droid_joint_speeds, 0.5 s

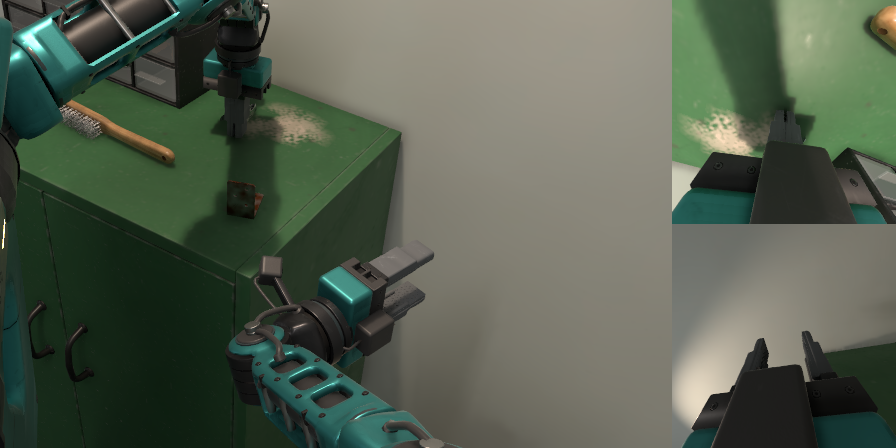R joints 88 7 -118 108 -18 -78 -153, 490 110 141, 88 47 0, 0 0 -100, 50. L joints 109 28 130 65 48 58 -14, 386 625 15, 0 0 -100, -87 50 0, 3. Torso joints 227. Camera 189 -490 723, 26 74 -62, 96 -26 9

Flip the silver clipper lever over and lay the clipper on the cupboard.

[0.00, 0.00, 0.00, 0.00, 0.00, 0.00, 0.00, 0.47, 0.00, 0.00, 0.00, 0.00, 0.00, 0.00, 0.00, 0.79, 0.000]
